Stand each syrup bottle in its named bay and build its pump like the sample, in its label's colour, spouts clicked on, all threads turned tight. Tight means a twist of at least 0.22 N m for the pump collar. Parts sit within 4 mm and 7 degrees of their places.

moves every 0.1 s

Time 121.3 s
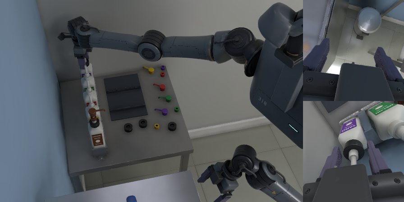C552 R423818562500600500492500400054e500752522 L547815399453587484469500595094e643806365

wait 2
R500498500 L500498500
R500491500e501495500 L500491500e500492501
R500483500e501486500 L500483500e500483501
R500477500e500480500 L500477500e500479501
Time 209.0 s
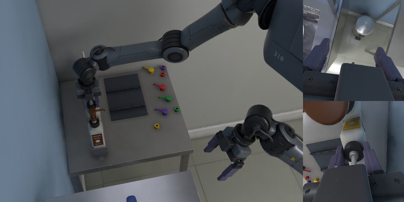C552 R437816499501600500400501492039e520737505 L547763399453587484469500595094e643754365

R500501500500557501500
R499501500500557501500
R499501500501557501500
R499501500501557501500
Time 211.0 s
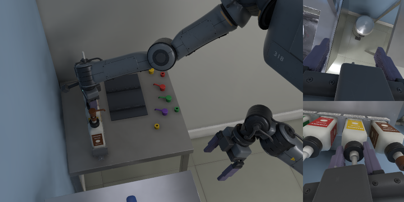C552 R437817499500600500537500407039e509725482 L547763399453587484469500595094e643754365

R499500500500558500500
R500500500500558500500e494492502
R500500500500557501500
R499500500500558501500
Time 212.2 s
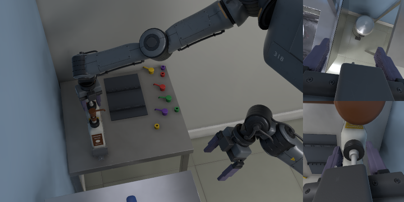C552 R437817499500600500409500458050e503717485 L547763399453587484469500595094e643754365

R500500501500500500500
hold
hold
R500500500500476500500
R500500500500452500500
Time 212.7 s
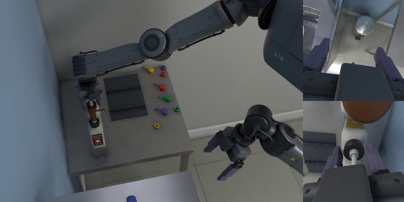C552 R437817499500600500416500445050e504717485 L547763399453587484469500595094e643754365

R500500499500444500500
R499500499500443500500
R499500499500443500500
R500500500500443500500e509513496
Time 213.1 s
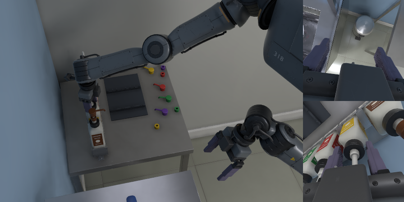C552 R437817499500600500477500403050e506720483 L547763399453587484469500595094e643754365

R501500500500443500500
R500500500500443500500
R499500500500444500500
R500500500500444500500
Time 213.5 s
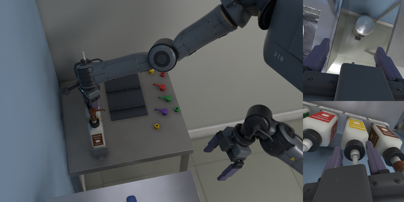C552 R437817499500600500567500426050e510726482 L547763399453587484469500595094e643755365

R501501500500443500500e515518504
R500501500500443500500
R500500501500444500500
R499499501500444500500
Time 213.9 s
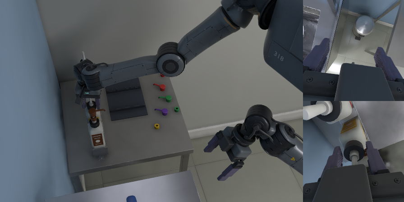C552 R437817499500600500600500504050e516734485 L547763399453587484469500595094e643754365

R500500500500443500500
R500501500499444500500
R500500500499444500500
R499499501500444500500
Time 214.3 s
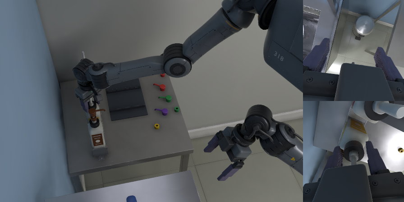C552 R437817499500600500561500579050e522740490 L547763399453587484469500595094e643754365

R500500500500444500500
R500501500499444500500
R500500500499444500500
R500500500500444500500
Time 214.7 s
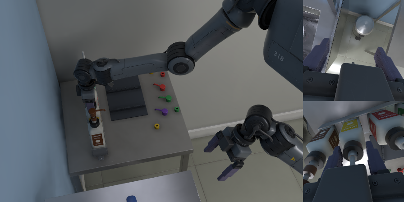C552 R437817499500600500479500598050e525742495 L547763399453587485469500595094e643754365

R500500500500444500500
R499500500499447500483
R499500500499468500500
hold
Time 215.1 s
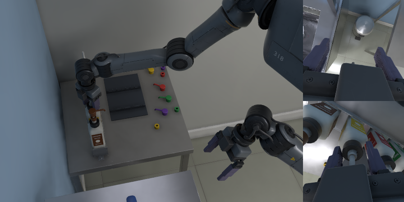C552 R437817499500600500420500560047e524741499 L547763400453587485469500595094e643754365

R501500499500499500500
hold
R500500500
R500500500500500500492
hold
R500500500
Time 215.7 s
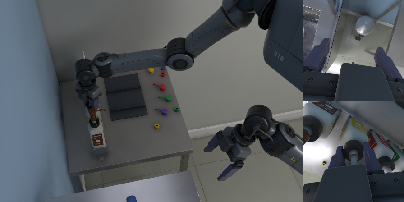C552 R437817499500600500419500559039e525742499 L547763399453587484469500595094e643754365

hold
hold
R500500500500525500500
R500500500500549500500
R500500500500556500500
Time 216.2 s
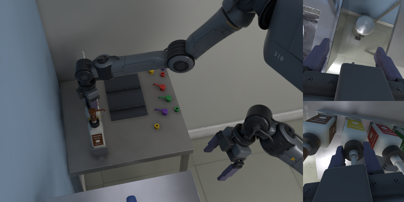C552 R437817499500600500456500590039e525742497 L547763399453587484469500595094e643754365

R500500500500557501500
R499500500500557501500
R499500499500557500500
R499500500500557500500
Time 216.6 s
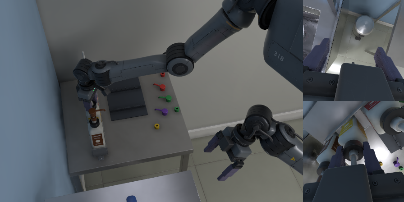C552 R437817499501600500541499591039e524741492 L547763399453587484469500595094e643754365

R499500500500557501500
R499500500500557501500
R499500500500557501500
R499500500500556501500
